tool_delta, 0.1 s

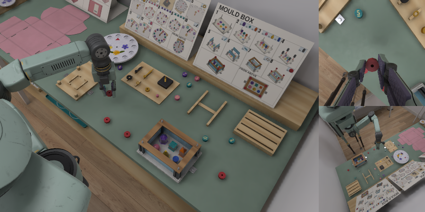R -212 867 698, 0 100 1, 99 0 15, 25. Base. Camera 987, 0 81 58, 100 0 0

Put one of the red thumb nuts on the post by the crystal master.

R468542496499499490475 B500500500
